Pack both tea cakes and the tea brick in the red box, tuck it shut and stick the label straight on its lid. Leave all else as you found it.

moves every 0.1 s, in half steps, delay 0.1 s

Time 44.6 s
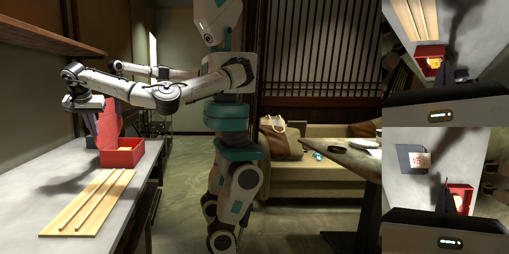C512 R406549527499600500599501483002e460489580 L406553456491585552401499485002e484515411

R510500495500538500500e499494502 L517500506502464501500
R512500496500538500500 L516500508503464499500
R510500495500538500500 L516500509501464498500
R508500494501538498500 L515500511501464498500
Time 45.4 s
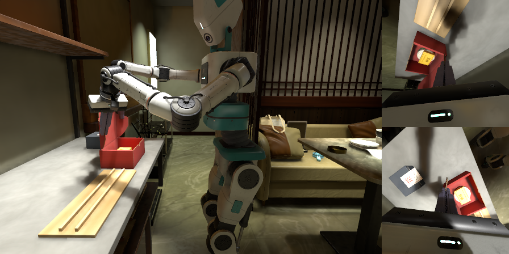C512 R411549525498600500572501430002e460489582 L413553460463584539427499432002e499525399

R508500490500538500500 L512500515501464498500
R508500490500536500500e498494493 L512500515503464499500
R508500490498536499500e501494498 L510500516503464499500
R506500489498536499500e498496493 L507500517500464500500
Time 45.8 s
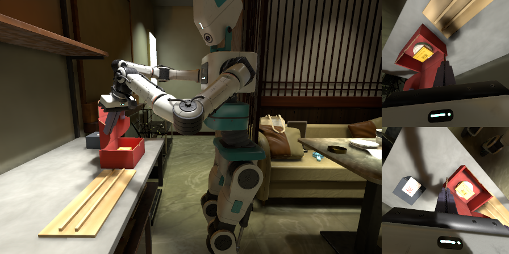C512 R412549523498600500552501415002e460489581 L416553463454584528446499416002e500526399

R504500489498536499500 L507500517500464500500
R504500489500538500500 L507502517502466501500
R506502489499538502500 L509502518503466503500
R509502490498536506500 L509504518504466506500
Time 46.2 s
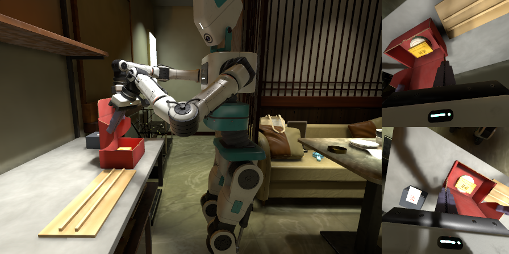C512 R413549521498600500526501403002e460489580 L417553466447584514472499404002e496529404

R511504491497534509500 L511506518503468509500
R514506490497532514500 L512510515504470514500
R516508490498528520500 L515512513504474518500
R521512494498520527500 L518518510504480525500
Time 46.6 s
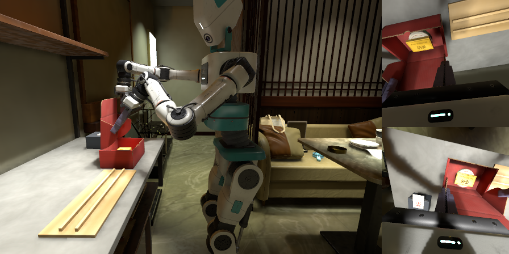C512 R415550518490599500500500400002e460489583 L419554470439579501498500400002e495534410

R524516497496512530500e506498532 L519522506503488530500
R526520498498506531500 L520524502502496532500e551528473
R527522501500500532500 L520526498500502532500
R527524502504496533500 L518528496498506533500
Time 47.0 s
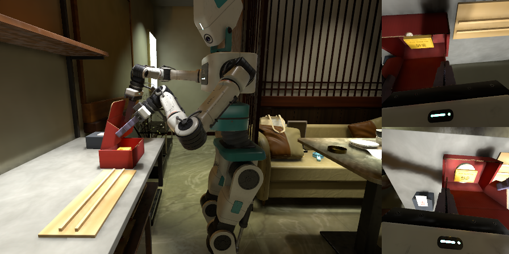C512 R420553518467594501490497401003e462489590 L423559471422562496508503400002e504541408

R525524502504494531516 L516528495496508532500
R520522502504492527500 L512524496496508526500
R514518503504492520500 L509520497498506520500
R508510501503496509500 L507512498499504510500
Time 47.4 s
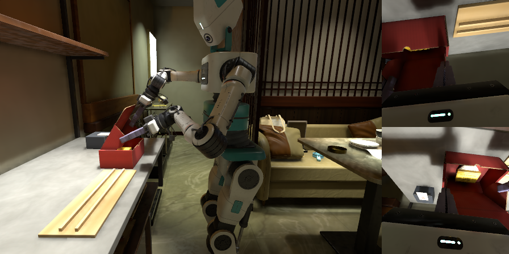C512 R425558518443582501496498400003e462492592 L427564470408540499502502400002e517545402

R504504499 L503504499
hold
hold
L500502500500500500500
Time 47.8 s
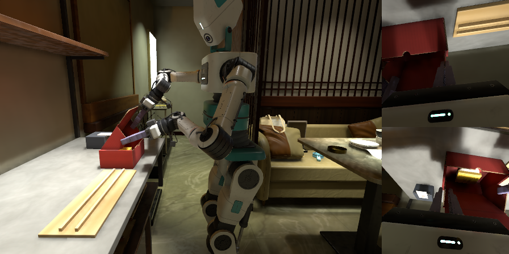C512 R427559518440580501498499400019e462493591 L428565470407536501500501400002e520545401

hold
hold
R516474501
R535448501500500500493
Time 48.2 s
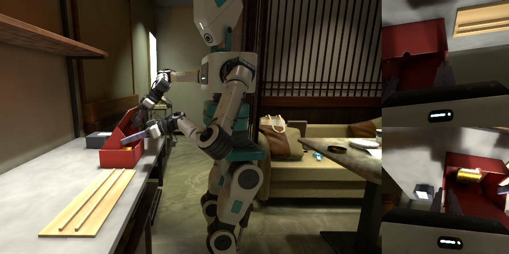C512 R427559518440580501498499400019e462493591 L428565470406535500500501400002e520546401

R547432499
R547428499e501456496
R546422496e502450488
R540422488501500498500e501452484
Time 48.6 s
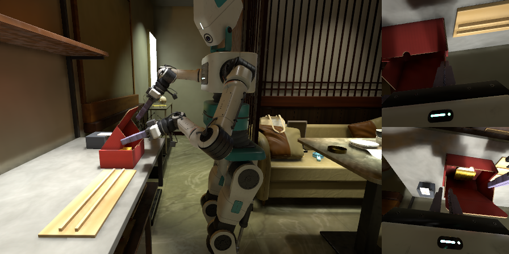C512 R436546518440580500498499400019e462486592 L428565470406535500500501400002e520546401

R520428473502500494500
R496438454501500490500
R473456441502498488496
R463476435501498490500
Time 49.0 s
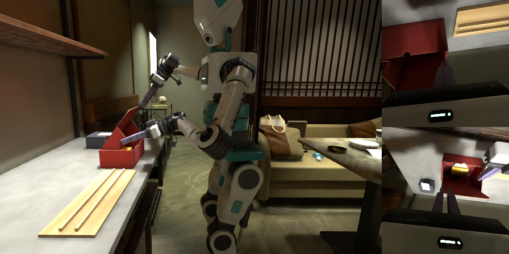C512 R440529511444583501498500400005e462476582 L428565470406535500500501400002e520546401

R460502436499498491497
R464524444498500493500
R487538462
R513544479500498500500
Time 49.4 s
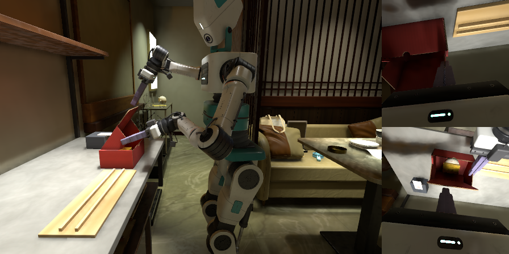C512 R432529499450587501498500400000e461477573 L428565470406535500500501400002e520546401

R528548490
R528554497e497520497
R521562501e497524497
R510564501e496530499
